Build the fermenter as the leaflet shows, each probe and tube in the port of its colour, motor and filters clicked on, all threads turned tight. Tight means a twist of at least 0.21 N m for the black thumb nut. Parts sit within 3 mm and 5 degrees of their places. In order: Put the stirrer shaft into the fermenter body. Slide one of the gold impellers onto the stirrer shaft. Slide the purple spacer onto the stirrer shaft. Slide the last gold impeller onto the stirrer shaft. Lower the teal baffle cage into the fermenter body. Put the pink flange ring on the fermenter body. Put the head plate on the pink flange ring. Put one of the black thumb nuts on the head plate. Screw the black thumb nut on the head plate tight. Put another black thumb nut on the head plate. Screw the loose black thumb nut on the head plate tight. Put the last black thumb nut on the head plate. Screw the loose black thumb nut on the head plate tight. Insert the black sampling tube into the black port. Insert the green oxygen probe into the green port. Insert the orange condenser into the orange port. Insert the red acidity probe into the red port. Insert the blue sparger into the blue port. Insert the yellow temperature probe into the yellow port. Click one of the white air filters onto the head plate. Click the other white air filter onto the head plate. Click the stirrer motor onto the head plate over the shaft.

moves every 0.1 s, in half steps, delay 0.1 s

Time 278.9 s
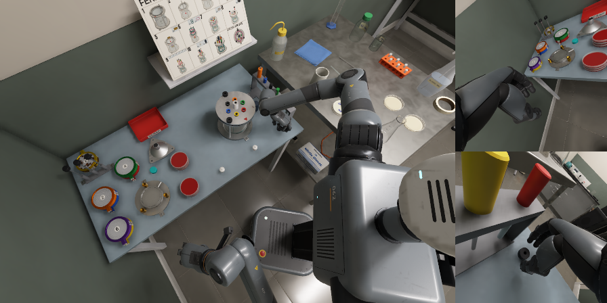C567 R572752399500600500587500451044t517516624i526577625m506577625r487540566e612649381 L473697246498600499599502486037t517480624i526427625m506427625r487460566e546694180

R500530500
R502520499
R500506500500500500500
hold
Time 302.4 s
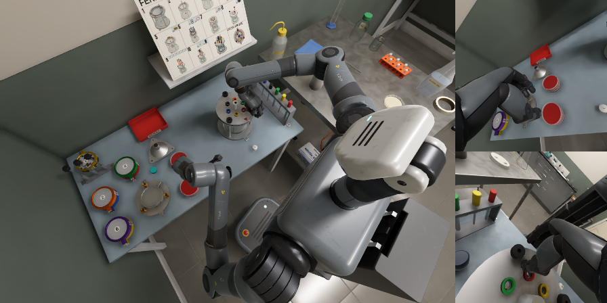C567 R530714400500600500577500436042t517518623i526577625m506577625r487540567e590638396 L461697318498600500579501439037t517480624i526427625m506427625r487460566e493694225

R523498507
R520500530
R529502536t504502500
R538502533t507504501
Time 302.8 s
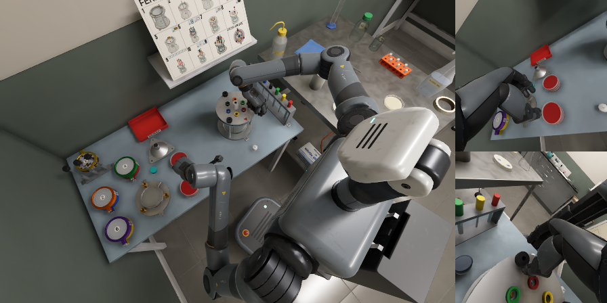C567 R534713403499600500577501437049t511511623i526577625m506577625r487540567e593637396 L461697317498600500579502439037t517480624i526427625m506427625r487460566e493694225

R529502529t509509501
R504500523t508513500 L508496502
R473498505t504510500
R450500483t500503500 L495502496
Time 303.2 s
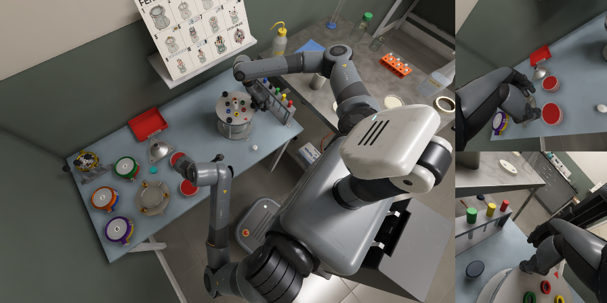C567 R538713409500600500577500436043t519518624i526577625m506577625r487540567e595637396 L462696319498600500579502439037t517480624i526427625m506427625r487460566e493694225

R458500465t497498500
R482500455
R508500463t497497500
R524500481e520488502
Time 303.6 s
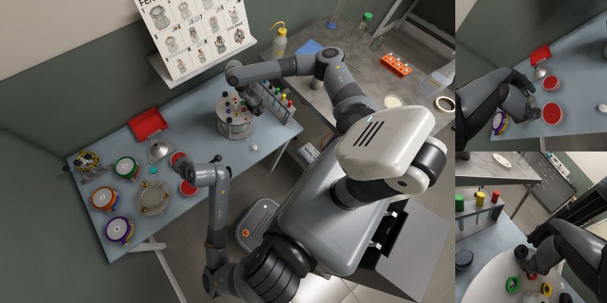C567 R531714401500600500577500436043t517518624i526577625m506577625r487540567e590639395 L461697318498600500579501439037t517480624i526427625m506427625r487460566e493694225

R524500509 L503498501
R519500533
R529502536t504502500
R538502533t508503500
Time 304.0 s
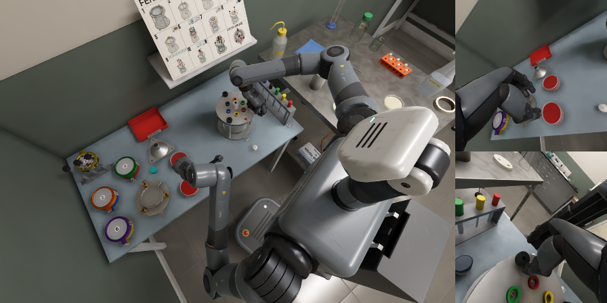C567 R534713403499600500577501437048t510512623i526577625m506577625r487540567e593637396 L461697317498600500579502439037t517480624i526427625m506427625r487460566e493694225

R527500530t510508500
R506500526499496498500t509504500i500497500m500497500 L509496504
R477500512500464500500t502504500
R455498494502434499500t500516498i499488498m500488497r500500498e451500499
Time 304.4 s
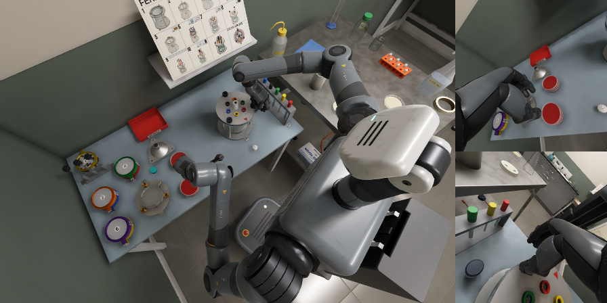C567 R538714409500600500580500440045t519514623i526576625m506576625r487540567e594637396 L462696319498600500579502439037t517480624i526427625m506427625r487460566e493694225

R461498489502448499500t501532493i499482496m500483495r500500497e461492500 L492502495
R481498492t504546483i498475492m500476490 L494502494
Rt499494501i500502501m500502502r500500502
Rt499506499i500497500m500499501r500500502
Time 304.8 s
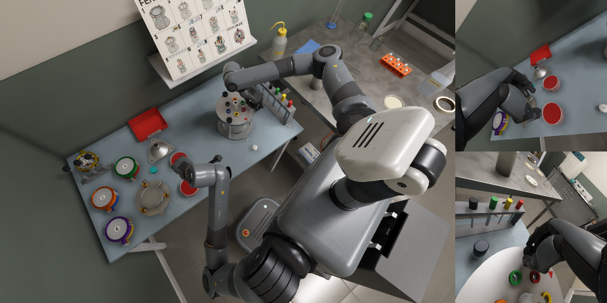C567 R531714407500600500594500466019t519529622i525565623m506564622r487540564e587636396 L461697318498600500579501439037t517480624i526427625m506427625r487460566e493694225

Rt501524491i499489497m500491497r500500499
R502500499t505543480i498480493m500482492 L500500500
Rt505541480r500500497
Rt505542479i498478492m500480491r500500497
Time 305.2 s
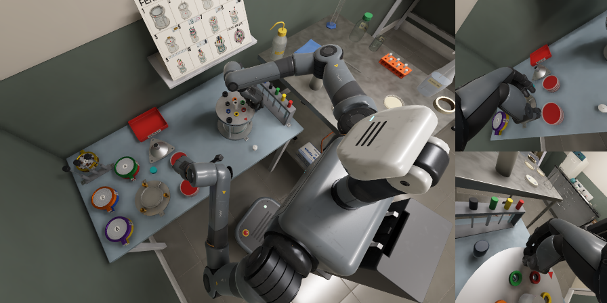C567 R531713408500600500594500466018t518529622i525564623m506563622r487540564e587636396 L461697318498600500579502439037t517480624i526427625m506427625r487460566e493694225

R503500498r500500497
hold
Rt506542477r500500497
L499500498
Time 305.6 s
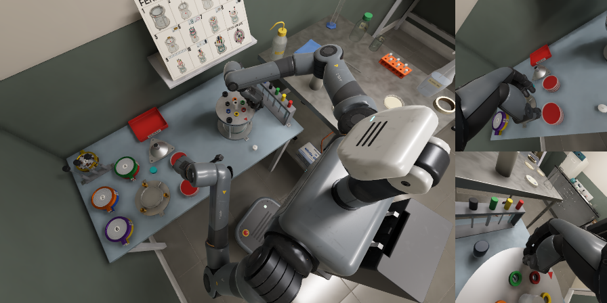C567 R531713408500600500594500466017t518529623i525563624m506563623r487540561e587636396 L462697318498600500579502439037t517480624i526427625m506427625r487460566e493694225

R502502499500502500500
R502502499500514500500t506542478i498478491r500501498
R502502499500530500500
R500502500498536501500
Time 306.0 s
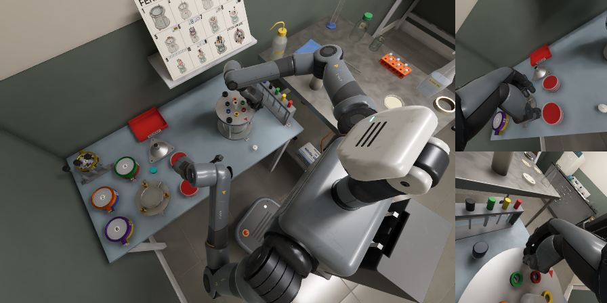C567 R531713408500600501591500459017t518529622i525563624m506563623r487541558e587636396 L462697318498600500579502439037t517480624i526427625m506427625r487460566e493694225

R500502500498536501500r500501499
R502502499500538500500
R502502499500538500500
R502502499500538500500
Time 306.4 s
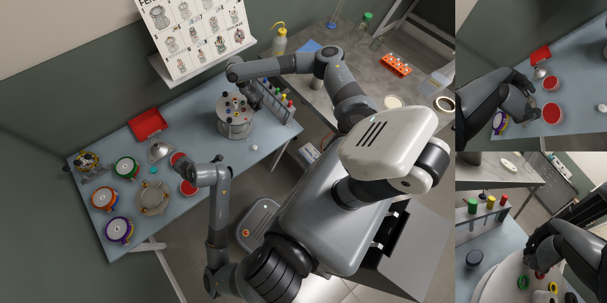C567 R531713408500600500576500435017t517529622i525563624m506563623r487542557e588637396 L462697318498600500579502439037t517480624i526427625m506427625r487460566e493694225

R502502499498536501500
R501502497498536501500
R499502498500538500500
R499500498500538500500e514492501
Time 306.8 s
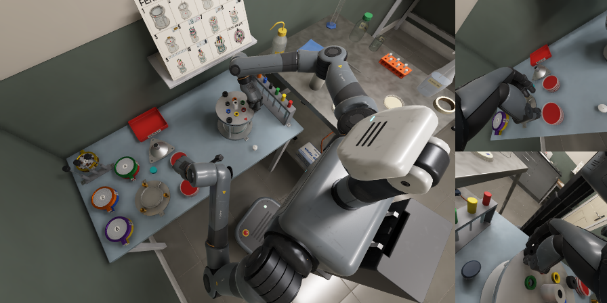C567 R532713408500600500556500417017t516529622i525563624m506563623r487542557e591637396 L462697318498600500579502439037t517480624i526427625m506427625r487460566e493694225

R499500498500534500500
R499502498500522500500
hold
Rt511542477m500478489r500501500
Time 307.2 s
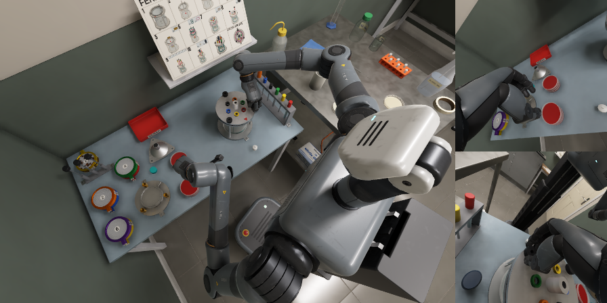C567 R532713408501600500538500408017t514529622i525563624m506564624r487542557e593636396 L462697318498600500579502439037t517480624i526427625m506427625r487460566e493694225

hold
R498500497501504502500
R499502498501516502500
R499502498500530500500
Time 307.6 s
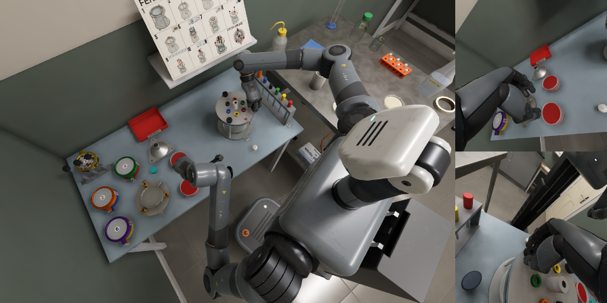C567 R532713408500600500536500407017t516529622i525563624m506564623r486543557e594636396 L462697318498600500579502439037t517480624i526427625m506427625r487460566e493694225

R498500497500536500500
R496500498498538501500
R496500498499538503500t512543477
R496500498501536502500
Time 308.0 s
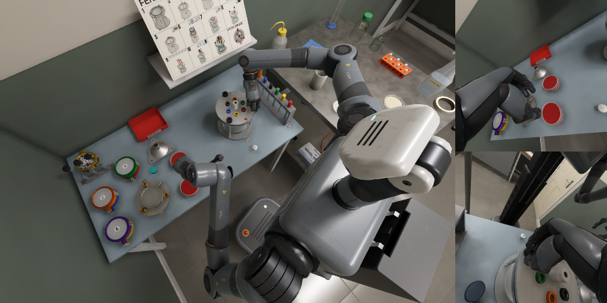C567 R532713408500600499510499401017t514529622i525563624m506564624r486543557e598636396 L462697318498600500579502439037t517480624i526427625m506427625r487460566e493694225

R496500498500524500500
hold
hold
hold
R497500499501510502500
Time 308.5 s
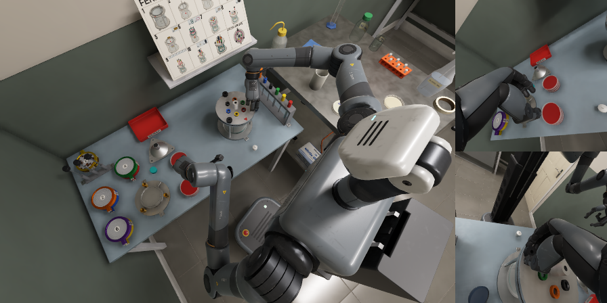C567 R532713407500600500498500400017t514529622i525562624m506564624r486543557e601635395 L462697318498600500579502439037t517480624i526427625m506427625r487460566e493694225

R495500499501518502500t514543476
R495500499500520500500
R496500500500520500500
R496500500500520500500e513486499
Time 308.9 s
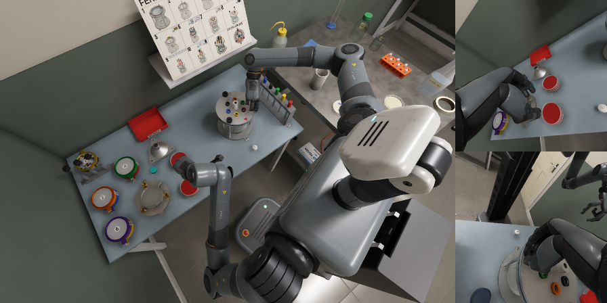C567 R532713407500600500489500401017t515529622i525562624m506564624r486543557e603635395 L462697318498600500579502439037t517480624i526427625m506427625r487460566e493694225

R496500500501520502500
R496500500501520502500
R496500500500518500500
R496500500500514500500t515544476
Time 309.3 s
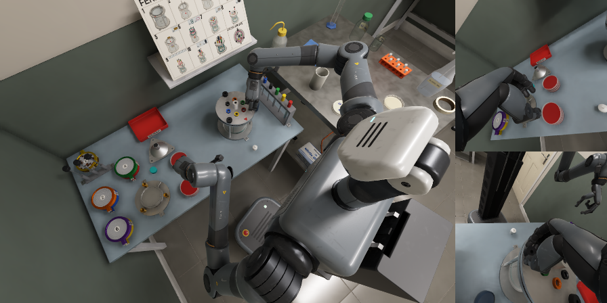C567 R532713407500600500477500403018t515529622i525562624m506564624r486543557e606633395 L462697318498600500579502439037t517480624i526427625m506427625r487460566e493694225

hold
hold
R497500499501500502500t512535485i499484494m500483492
R499500498501498502500t504513497i499494498m500494498
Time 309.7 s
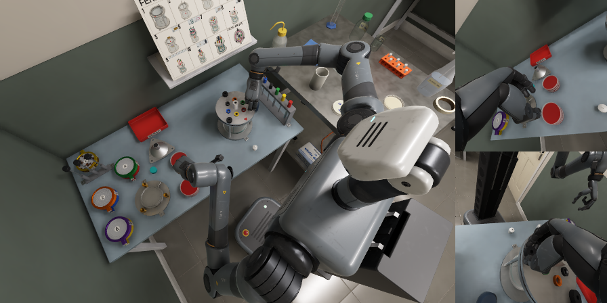C567 R532713407500600500472500404018t515529622i525562624m506564624r486543557e606632395 L462697318498600500579502439037t517480624i526427625m506427625r487460566e493694225

R499500498500496500500t500499500i500501500m500501500
R497498499500496500500i500502500
R498492501t501499499i500502500m500502500
R500484500t501499499i500502500m500502500
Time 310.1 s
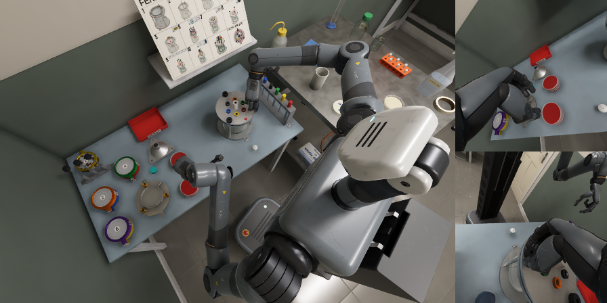C567 R532713407500600500476500403022t514526623i525564624m506565624r486543557e606632395 L462697318498600500579502439037t517480624i526427625m506427625r487460566e493694225

R500476500t501495500i501505500m500506500r500499501
R500472500t501492500i501510500m500508500r500499505
R502482499t502495501i501508500m500505500r500497507
Ri500503501m500502501r500498507
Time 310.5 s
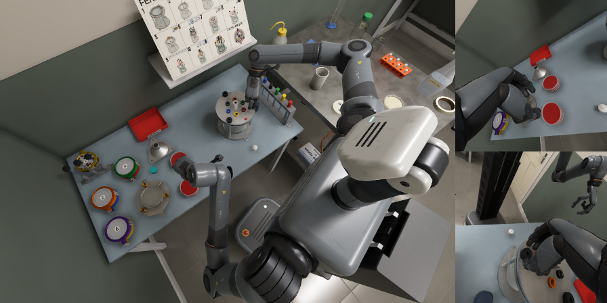C567 R532709407500600500476500403031t515522623i526569624m506570624r487542558e607631395 L462697318498600500579502439037t517480624i526427625m506427625r487460566e493694225

Rr500499505
Rt500501501r500500503
Rr500500502
hold
